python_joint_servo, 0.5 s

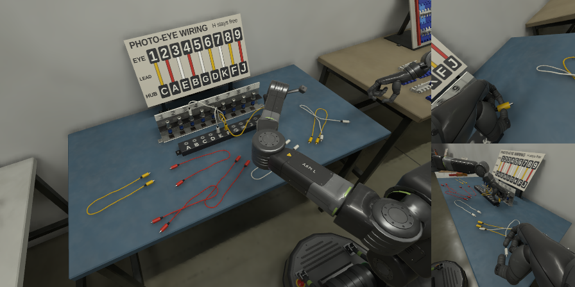R joints 96 77 -80 104 123 -65 -2, 432 -275 161, -27 39 -88, 82 57 0, 9, tips 17 30 107, 18 64 107, 7 44 74, -10 40 66, -21 39 60. L joints 93 22 -88 65 80 -52 25, 666 52 73, -3 -13 -99, -92 40 -3, 2, tips 17 -34 106, 18 -57 108, 7 -45 63, -10 -42 56, -22 -42 51. Torso joints 242. Base. Camera -7 620 785, 63 -23 -74, -40 -91 -6
right.servo_j([1.668, 1.339, -1.399, 1.809, 2.139, -1.140, -0.040])
right.gripper.move(0.009)
right.move_thumb(0.017, 0.030, 0.107)
right.move_index(0.018, 0.064, 0.107)
right.move_middle(0.007, 0.044, 0.074)
right.move_ring(-0.010, 0.040, 0.066)
right.move_little(-0.021, 0.039, 0.060)
left.servo_j([1.629, 0.382, -1.537, 1.141, 1.389, -0.910, 0.440])
left.gripper.move(0.002)
left.move_thumb(0.017, -0.034, 0.106)
left.move_index(0.018, -0.057, 0.108)
left.move_middle(0.007, -0.045, 0.063)
left.move_ring(-0.010, -0.042, 0.056)
left.move_little(-0.022, -0.042, 0.051)
torso.move(0.242)
base.move(0.000, 0.000, 0.000)

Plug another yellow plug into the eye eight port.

right.servo_j([1.668, 1.338, -1.399, 1.810, 2.138, -1.140, -0.039])
right.move_thumb(0.017, 0.029, 0.106)
right.move_index(0.018, 0.065, 0.107)
right.move_little(-0.022, 0.039, 0.060)
left.servo_j([1.759, 0.359, -1.651, 1.137, 1.239, -0.895, 0.081])
left.gripper.move(0.000)
left.move_thumb(0.019, -0.044, 0.102)
left.move_index(0.020, -0.047, 0.103)
left.move_ring(-0.010, -0.043, 0.055)
